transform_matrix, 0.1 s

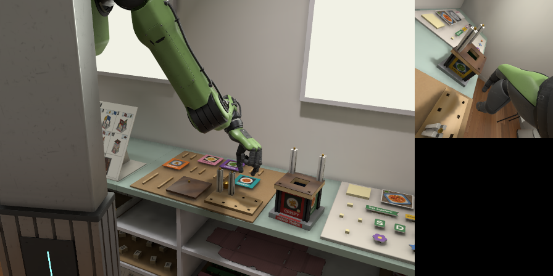R 268 -456 151, -21 6 -98, -50 -87 5, 16, tips 15 25 124, 15 68 125, 7 44 74, -10 40 66. Base. Camera -862 -452 685, 93 11 -35, 12 -99 1
matrix: 0.843 -0.497 -0.206 0.268 -0.496 -0.866 0.058 -0.456 -0.207 0.053 -0.977 0.151; gripper: 0.016; thumb: 0.015 0.025 0.124; index: 0.015 0.068 0.125; middle: 0.007 0.044 0.074; ring: -0.010 0.040 0.066
base: 0.000 0.000 0.000

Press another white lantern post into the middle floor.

matrix: 0.843 -0.496 -0.208 0.269 -0.496 -0.866 0.055 -0.455 -0.208 0.057 -0.977 0.152; index: 0.015 0.069 0.125; middle: 0.006 0.044 0.074
base: 0.000 0.000 0.090
